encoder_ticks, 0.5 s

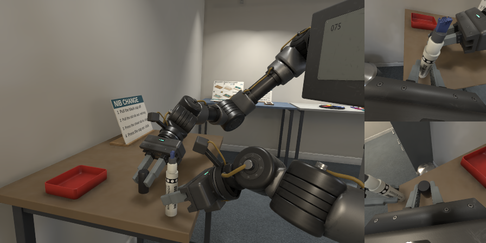R joints 41 13 -43 81 -43 -30 -134, 644 20 55, 50 65 -57, 79 -61 0, 25. L joints 14 15 -22 105 -36 -42 -146, 579 81 43, 69 -53 -50, -61 -80 0, 24. Torso joints 741. Base. Camera 610 534 300, -11 -98 -19, -99 10 3
2512,2194,1559,2974,1562,1702,521,25,2211,2220,1802,3247,1644,1566,388,24,741,0,0,2048

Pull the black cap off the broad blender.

2498,2193,1544,2946,1600,1725,486,0,2210,2220,1802,3247,1644,1566,388,0,741,0,0,2048
